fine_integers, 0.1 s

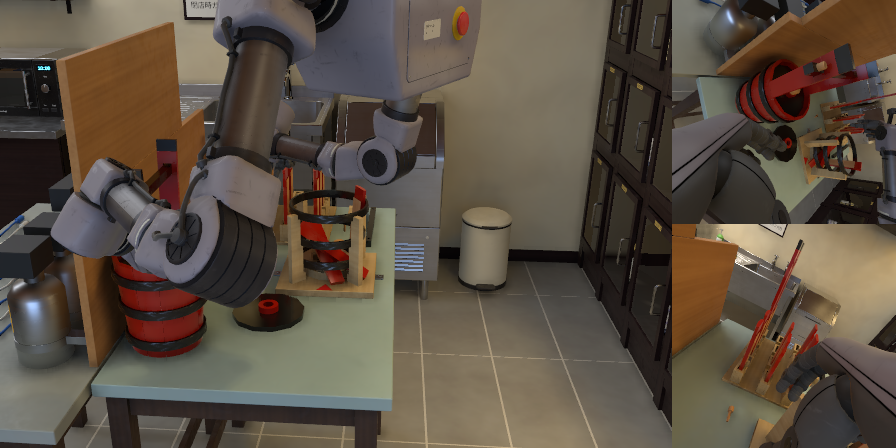R 524 -373 262, 22 -3 -98, 38 -92 12, 52, tips 15 13 125, 23 80 126, 5 80 126, -11 40 66, -27 37 59. L 279 163 364, -30 -95 -8, -72 17 67, 96, tips 15 12 123, 26 -105 124, 5 -106 125, -16 -106 122, -40 -102 103. Base. Camera -517 942 795, 50 -78 -37, -84 -54 0
52439,-37344,26223,29863,6138,3156,5164,1465,1324,12469,2346,7987,12566,500,7989,12571,-1130,4003,6587,-2702,3749,5911,27889,16265,36359,14090,-8976,4041,9600,1508,1203,12308,2592,-10548,12442,500,-10625,12529,-1612,-10635,12168,-3973,-10206,10316,0,0,0

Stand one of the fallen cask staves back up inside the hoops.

52337,-37347,26165,29873,6131,3154,5176,1471,1304,12468,2344,8006,12567,500,7994,12567,-1143,4022,6556,-2754,3736,5863,27808,16276,36344,14093,-8973,4035,9600,1500,1197,12309,2592,-10542,12444,500,-10619,12530,-1612,-10633,12168,-3972,-10202,10319,-1029,829,-652
